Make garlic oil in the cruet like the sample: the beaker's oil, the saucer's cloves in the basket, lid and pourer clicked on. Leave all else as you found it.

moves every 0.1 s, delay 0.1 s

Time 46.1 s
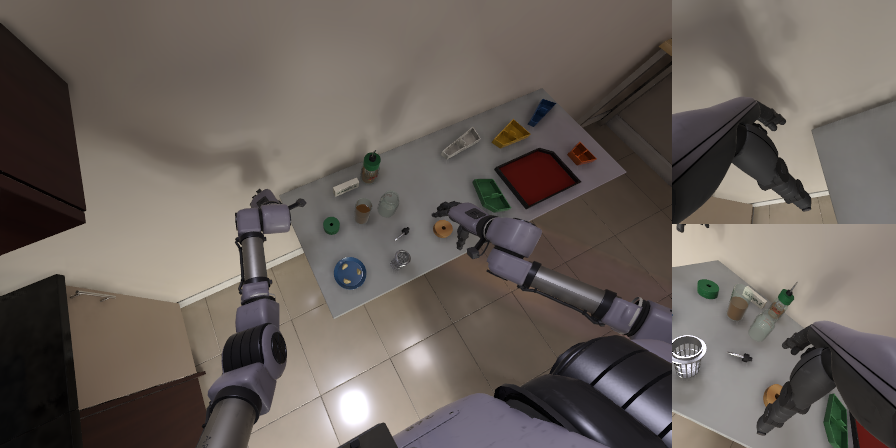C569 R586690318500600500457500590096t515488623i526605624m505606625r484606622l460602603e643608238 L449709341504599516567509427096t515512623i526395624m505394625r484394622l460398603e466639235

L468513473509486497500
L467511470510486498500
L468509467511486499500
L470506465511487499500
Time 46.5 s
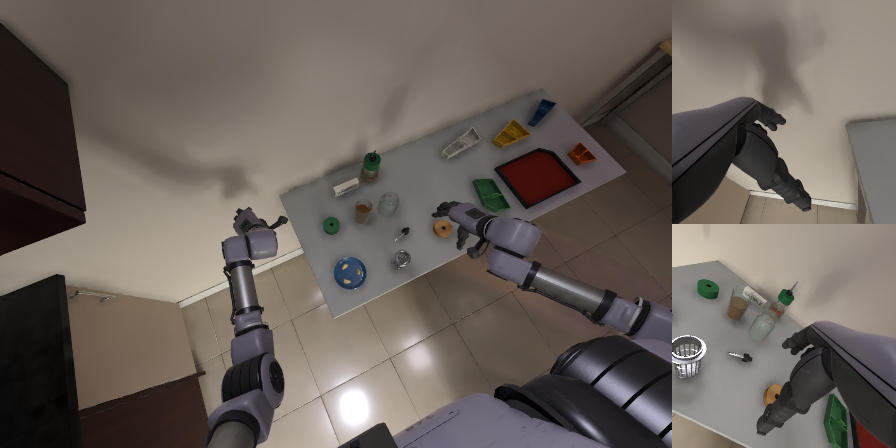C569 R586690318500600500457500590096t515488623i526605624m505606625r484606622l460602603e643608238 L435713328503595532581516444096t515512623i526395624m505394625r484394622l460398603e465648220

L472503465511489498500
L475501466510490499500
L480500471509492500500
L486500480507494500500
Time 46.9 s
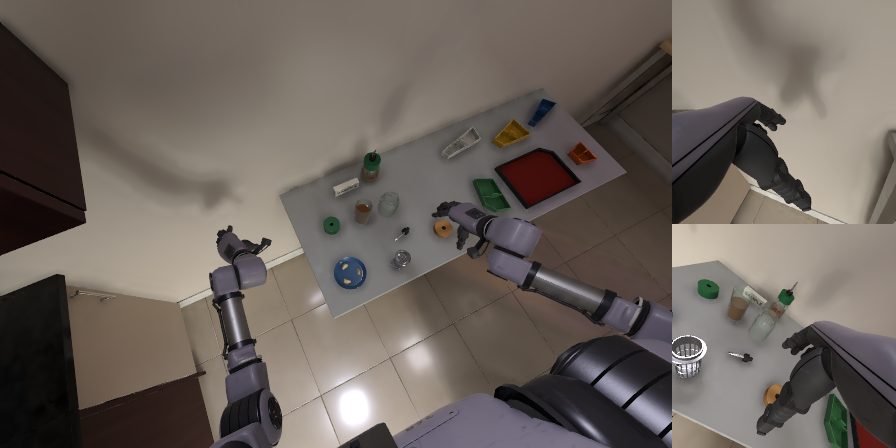C569 R586690318500600500457500590096t515488623i526605624m505606625r484606622l460602603e643608238 L424714315499589545589522459096t515512623i526395624m505394625r484394622l460398603e464653205

L492499489504496499500
L496499496
hold
hold
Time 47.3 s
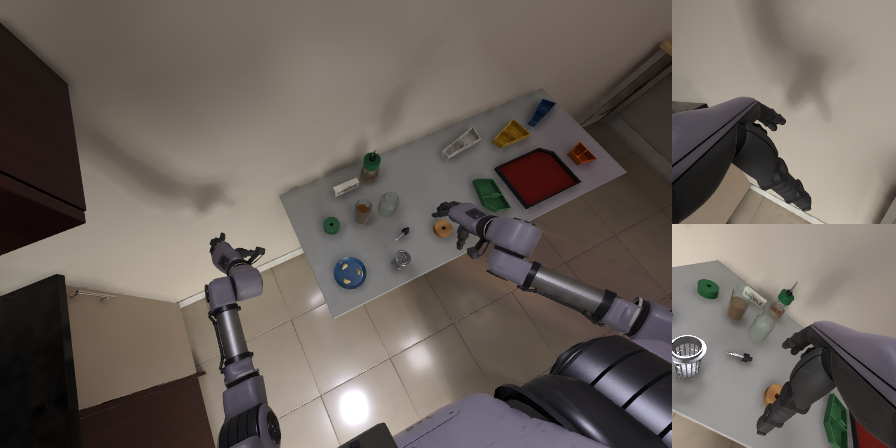C569 R586690318500600500457500590096t515488623i526605624m505606625r484606622l460602603e643608237 L422713312498587549590523463096t515512623i526395624m505394625r484394622l460398603e463654202

hold
L500500500
L496500499501499501500
L490499497503498502500
L484498494505497503500
L478496492507497503500
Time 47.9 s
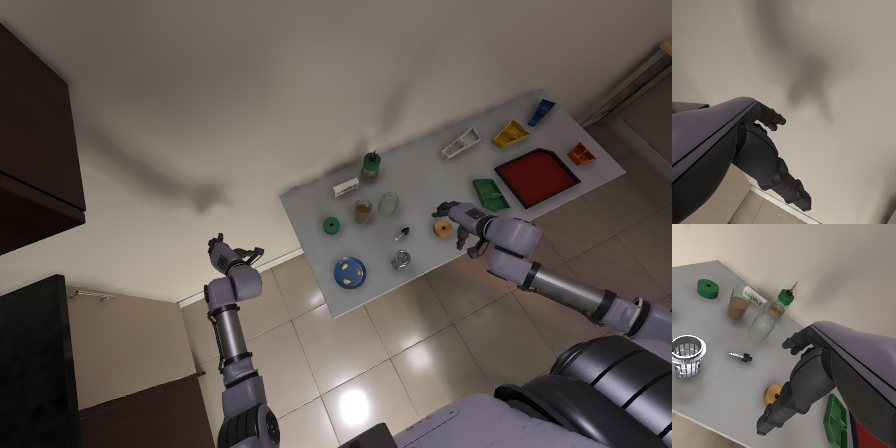C569 R586690318500600500457500590096t515488623i526605624m505606625r484606622l460602603e643608237 L419713311495586551590525466096t515512623i526395624m505394625r484394622l460398603e462654200

L473494490510496504500
L469491488512496504500
L468489486513498504500
L466488484514499504500
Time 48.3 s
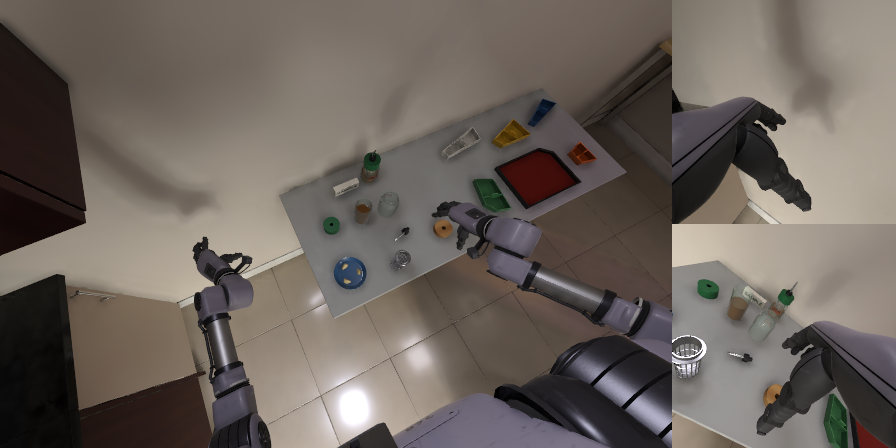C569 R586690318500600500457500590096t515488623i526605624m505606625r484606622l460602603e643608237 L407709307488577563590535475096t515512623i526395624m505394625r484394622l460398603e457655195

L467487483515501504500
L469484483515504502500
L472484482514506500500
L474485480513508499500
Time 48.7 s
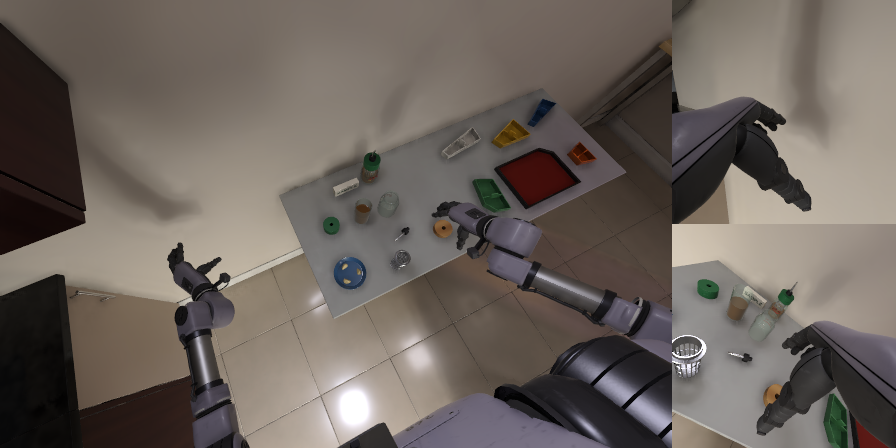C569 R586690318500600500457500590096t515488623i526605624m505606625r484606622l460602603e643608238 L393703300488561578588543480096t515512623i526395624m505394625r484394622l460398603e448654186

L479486480510511497500
L482488478508512494500
L482489477505512492500e479492478
L485493477501512491500e481492479
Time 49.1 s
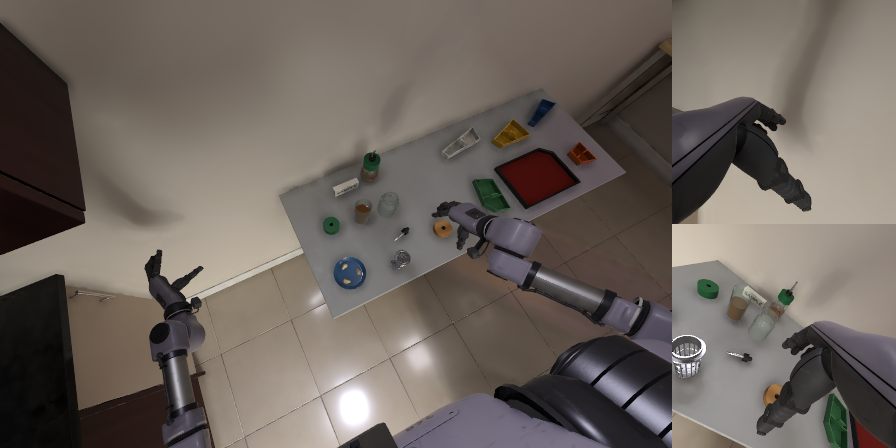C569 R586690318500600500457500590096t515488623i526605624m505606625r484606622l460602603e643608237 L385697292504550586587541472096t515512623i526395624m505394625r484394622l460398603e439651176

L487495477498511490500e481491480
L487497476496509489500e482491481
L487499476494507489500
L488500478492505490500
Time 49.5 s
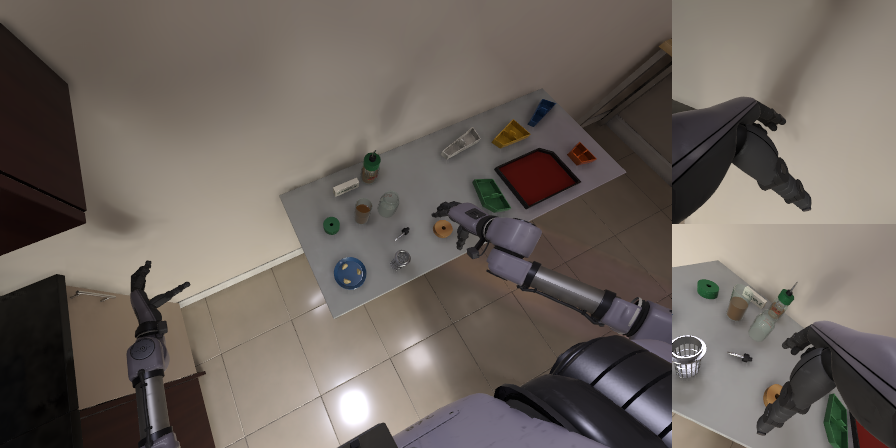C569 R586690318500600500457500590096t515488623i526605624m505606625r484606622l460602603e643608238 L380695281525551582586527457096t515512623i526395624m505394625r484394622l460398603e431647168

L488501479491504490500
L488501481491502491500
L488500482492500493500
L491500485493499495500
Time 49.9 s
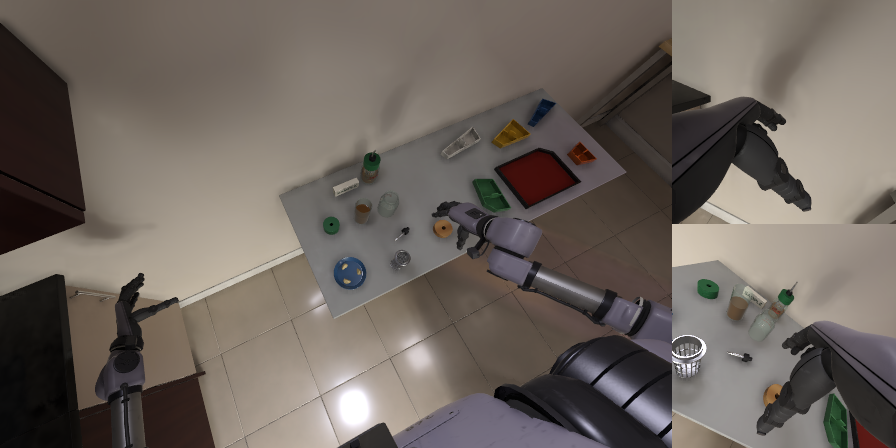C569 R586690318500600500457500590096t515488623i526605624m505606625r484606622l460602603e643608238 L375695272537557573586509450096t515512623i526395624m505394625r484394622l460398603e426643163

L493500489494499496500
L494500493496500497500
L497501496498500498500
hold
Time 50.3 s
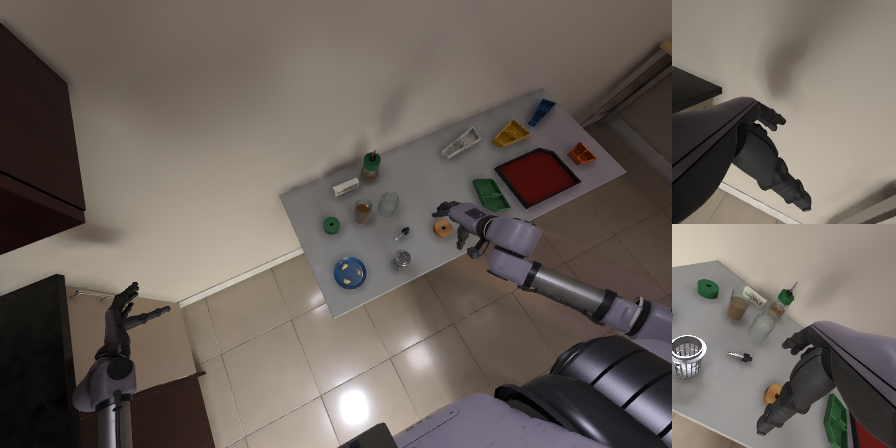C569 R586690318500600500457500590096t515488623i526605624m505606625r484606622l460602603e643608238 L372696268540560570587500450096t515512623i526395624m505394625r484394622l460398603e423641161

hold
hold
hold
B500498500
B500492500
